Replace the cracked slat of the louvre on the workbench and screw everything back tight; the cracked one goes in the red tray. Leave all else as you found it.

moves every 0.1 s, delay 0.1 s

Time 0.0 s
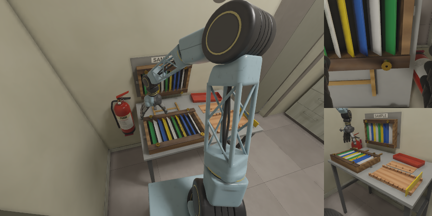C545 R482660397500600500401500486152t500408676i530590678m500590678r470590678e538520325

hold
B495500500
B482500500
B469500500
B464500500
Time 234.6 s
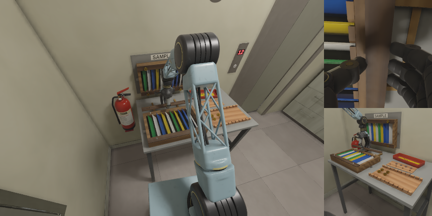C545 R507675437500600500476500597033t500470676i530526678m500526678r470527678e522537346

hold
hold
R501500497500501500500
R502500494
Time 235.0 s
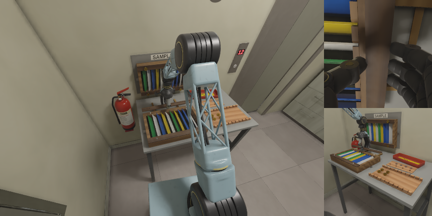C545 R507676437500600500476500597033t500470676i530526678m500526678r470527678e522536346

R503501489
R503501486
R504502485
R503502488
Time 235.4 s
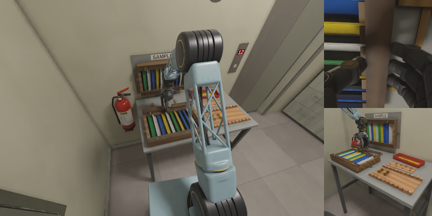C545 R508676432500600500477500597033t500470676i530526678m500526678r470527678e523534343

R502503493
R501503497
hold
hold
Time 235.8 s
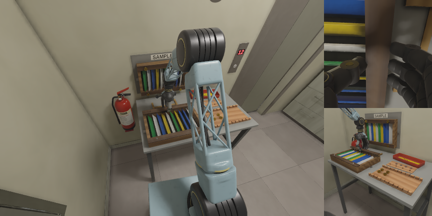C545 R509678430500600500477500597033t500470676i530526678m500526678r470527678e523533342

R500500500
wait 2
R500501500
R500502500
R500504500
R500504500
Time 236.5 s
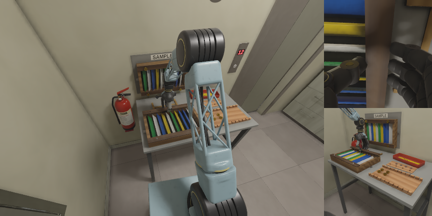C545 R508678430500600500477500597033t500470676i530526678m500526678r470527678e523534343

R500504500
R500503500
hold
hold
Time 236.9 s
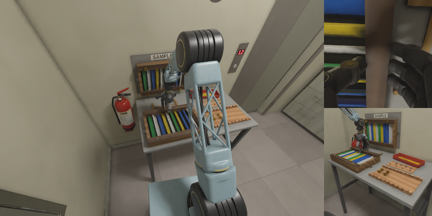C545 R508680430500600500477500597033t500470676i530526678m500526678r470527678e523535344

hold
R500502500
R500504500
R500506500
R500505499
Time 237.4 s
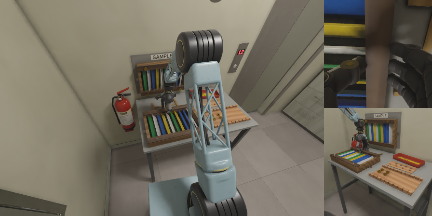C545 R508681430500600500477500597033t500470676i530526678m500526678r470527678e522535344

hold
hold
hold
R501501500t500514496i500492498m500493498r500493498
Rt500505499i500497500m500497500r500498500
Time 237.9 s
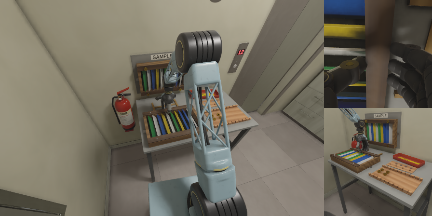C545 R508682430500600500477500597033t500470676i530526678m500526678r470527678e522536345

Rt500499500i500501500m500501500r500501500
hold
Rt500499500m500501500r500501500
Ri500501500m500501500r500501500
R500498500t500497500i500503500m500503500r500503500
R500495500t500493500i500509500m500508500r500507500
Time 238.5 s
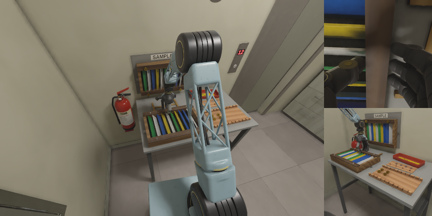C545 R509682430500600500477500597038t500468676i530528679m500528678r470529678e522536345

R500490500500500501500t500493500
R500484500t500496500i500505500m500505500
R500479500t500499500
R500477500
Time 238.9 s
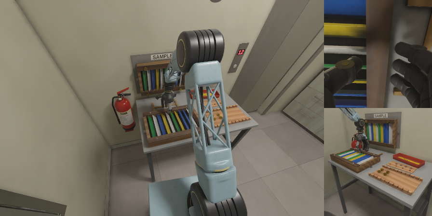C545 R508678430499600500477500597051t500462676i530536679m500535678r470535678e523533342

R500481500
R500486500e497495493
R500493500
hold
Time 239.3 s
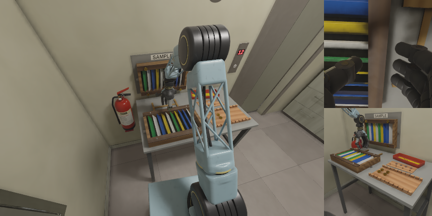C545 R508671430499600500477500597051t500462676i530536679m500535678r470535678e523531339

hold
hold
hold
Rt500498501i500505501m500503501r500505501
Rt500484504i500525503m500516503r500521503
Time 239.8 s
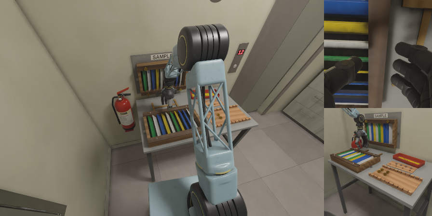C545 R508671430499600500477500597051t500462676i530536679m500535678r470535678e523531339

Rt500465505i500550499m500536504r500552500
Rt500451500i500577482m500546500r500575484
Rt500462497i500565477m500540496r500567477
Rt500477495i500534484m500524495
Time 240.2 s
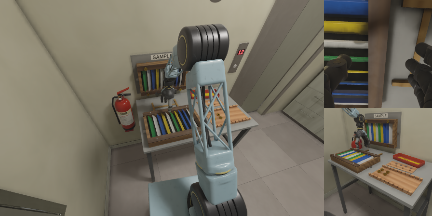C545 R508671430499600500477500597125t500426681i530597675m500574682r470595675e523531339

Rt500486495i500515488r500518488
Ri500508494r500507494
Rt500495498
R502499501t500502499m500497500
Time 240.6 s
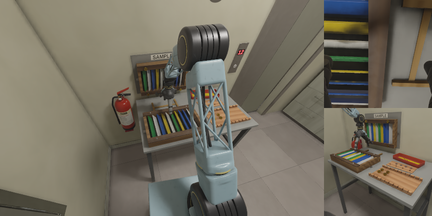C545 R508671430499600500477500597152t500408676i530622658m500590678r470623659e523531339

R506498503500498500500t500507500m500493500
R515498506500494500500t500509500m500490500
R525498510500489500500t500510500m500489500
R537499515500484500500t500510500m500489500
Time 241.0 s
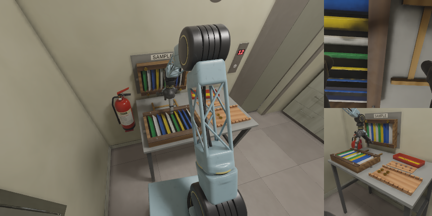C545 R512670431500600500472500596143t500416676i530625657m500581679r470622660e526531340

R548499519500479500500t500508500m500489500
R556499523500476500500t500507500m500489500
R560499524500474500500t500506499m500489499
R562500525501473500500t500506499m500489499
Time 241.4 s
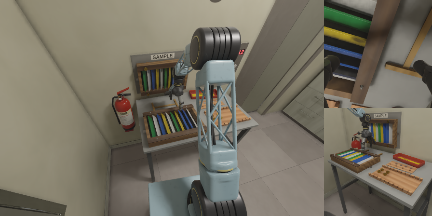C545 R532670439500600500445500583120t500425677i530625657m500568678r470622660e539534345

R563501525501473500500t500507500m500489500
R562500525501473500500t500508500m500489500
R562500525500473500500t500509500m500489500
R562500525500473499500t500509500m500488498
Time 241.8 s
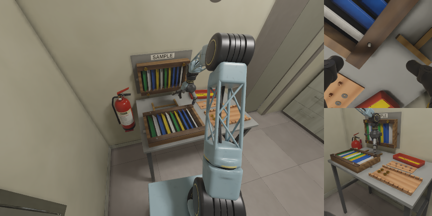C545 R556670449499600500418500557099t500433676i530625657m500555678r470622660e555541351

R562500525501473499500t500509500m500488493
R561501524501473500500t500509500m500488488
R560501524501474500500t500509500m500489485
R554506522500477500500t500509500m500490489
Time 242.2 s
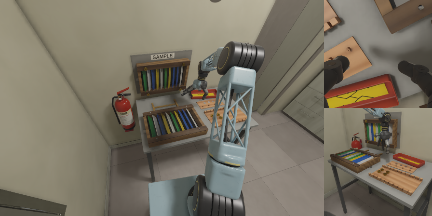C545 R581670458499600499402499522074t500442676i530625657m500539669r470622660e571550357

R544511519500480499500t500509498m500490494
R533518514501485499500t500510493m500491498
R523524510501490500500t500511487m500498499
R515529506501494500500t500512483m500497499
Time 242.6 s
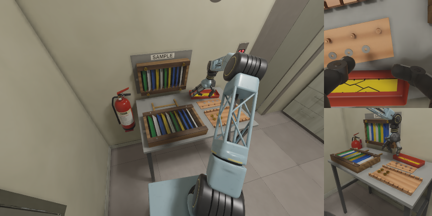C545 R599676465499600499400499495049t500456671i530625657m500527661r470622660e580561362

R510533504501496499500t500511487
R506531502501497499500t500510493
R504526501t500507498
R503520501500499500500t500506500m500499500
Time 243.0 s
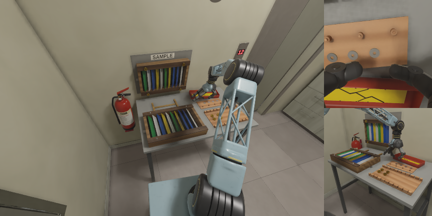C545 R602688467500600500400500490035t500468657i530625657m500526660r470622660e583568365

R503513501500499500500t500496504i500499501m500496499r500502498
R502507500t500503501i500500501m500499500r500504496
hold
hold
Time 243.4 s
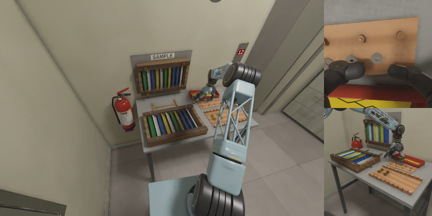C545 R603692467500600499401500489032t500469659i530625657m500524660r470621660e584570366

R499500500t500502499
hold
Ri500501499
hold
R500502500
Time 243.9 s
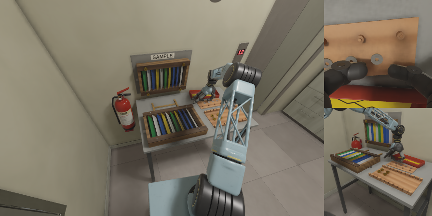C545 R603692467500600500401500489030t500472658i530623658m500525660r470621660e583570366

R500507500i500502498
R500512500
R500515499
R500513499
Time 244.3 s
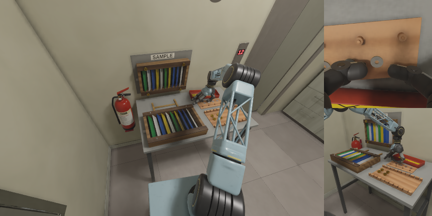C545 R603696467500600499401500489030t500472658i530623659m500525660r470621660e584572367

R500510500
R500505500
R500502500
hold
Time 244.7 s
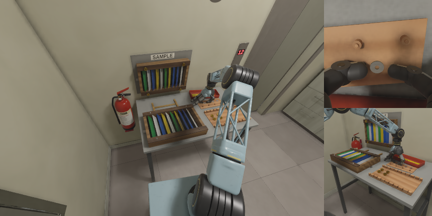C545 R603699467500600500401500489030t500472658i530623659m500525660r470621660e584574368

hold
R500501500t500503500i500502498m500497500r500503497
R500502500t500505500m500495500
hold
Rm500495500
Rt500503500m500496500
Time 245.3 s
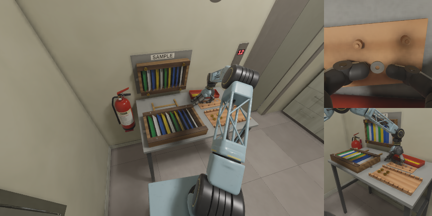C545 R603699467500600500401500489021t500476657i530622660m500520660r470620661e584574368

Rm500496500
Rt500503500m500496500
Rt500503501m500496501
Rt500504501m500496501
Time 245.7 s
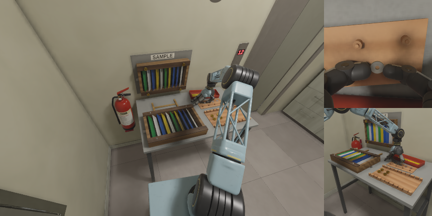C545 R603699467500600500401500489015t500478657i530622660m500517660r470620661e584574368

Rt500500499i500502498m500498499
Rt500502498i500499501m500496497r500500499
Ri500495504r500497503
Rt500504499i500493505m500494498r500495504
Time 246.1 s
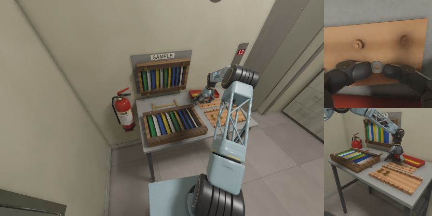C545 R603699467500600500401500489015t500478657i530620661m500516660r470617663e584574368

R499501500i500493505r500496503
R499499500i500492505r500496503
R499496500i500492505r500495503
R500491500i500492505r500496503
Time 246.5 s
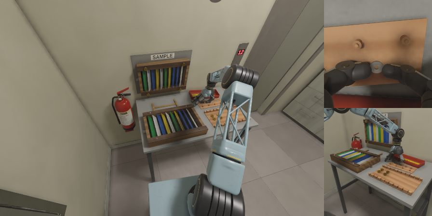C545 R603699467500600500401500489015t500478658i530612667m500516660r470613666e584573368

R500484500i500492505r500496502
R500479500i500492504r500496503
R500475500r500498501
R500472499r500497502
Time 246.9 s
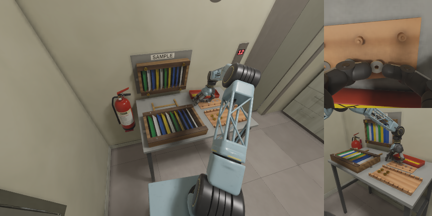C545 R603692467500600500401500489014t500478658i530602673m500516661r470609670e583570366

R500470499r500499500
R500470500r500498501
R499470500
R498472498r500497502
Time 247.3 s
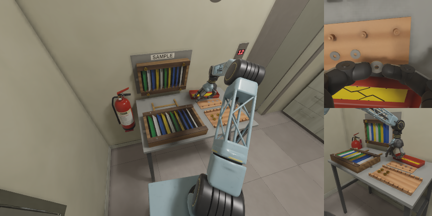C545 R603681467500600500401500489014t500478658i530600673m500516661r470606671e583564363

R492474493500499500500
R484479485
R473485476500499500500
R463491467500499500500
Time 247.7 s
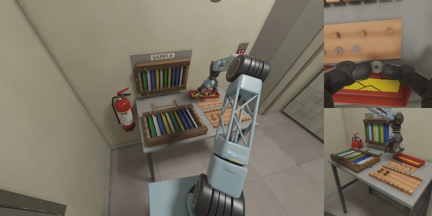C545 R599671463500600500401500488014t500478658i530600673m500516661r470604673e579555357

R456495460
R452498455499498500500
R450499453
R449500453499498500500
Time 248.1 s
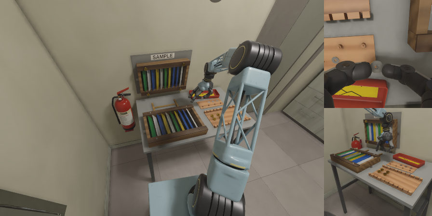C545 R581670447500600500401500486014t500478658i530600673m500516661r470603673e571540346

R449500453
R449500453499498501500
R449499453
R449499453499498501500
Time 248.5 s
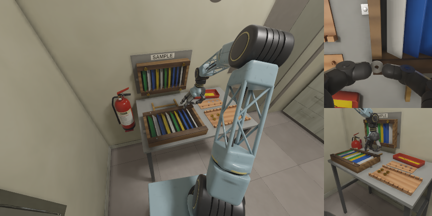C545 R558670426500600500401500484014t500478658i530600673m500516661r470603673e562529335

R449499453
R449500453499498500500
R449500454
R449500453499498501500
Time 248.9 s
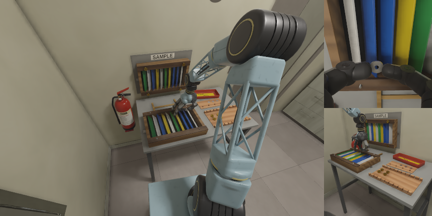C545 R540670410501600500402501482014t500478658i530600673m500516661r470603673e552521325

R449499453499498501500
R450499453
R449500453500498500500
R449500453
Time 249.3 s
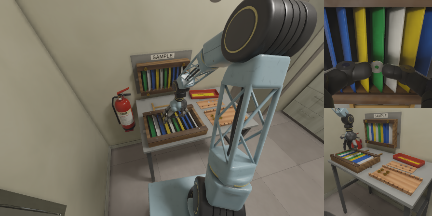C545 R519670391500600500402500480014t500478658i530600673m500516661r470603673e543515315

R450500454499498501500
R451501455499498501500
R455505458
R461509463499499500500
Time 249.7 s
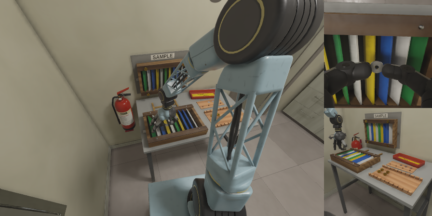C545 R499670373500600501403500477014t500478658i530600673m500516661r470603673e535512307

R469513472
R478516481499499501500
R487515488
R493511493
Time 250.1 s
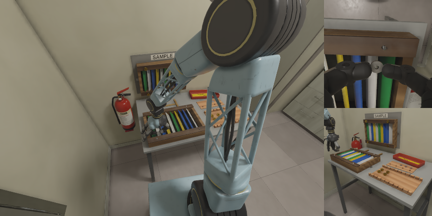C545 R488675362500600500403500476014t500478658i530600673m500516661r470603673e531513309

R497507497
hold
hold
hold
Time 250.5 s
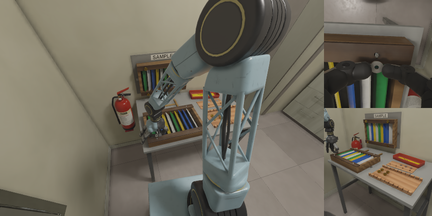C545 R486678361500600500403500476014t500478658i530600673m500516661r470603673e530514311

hold
R500501498
R501504496
R502507494
R502508494500499500500
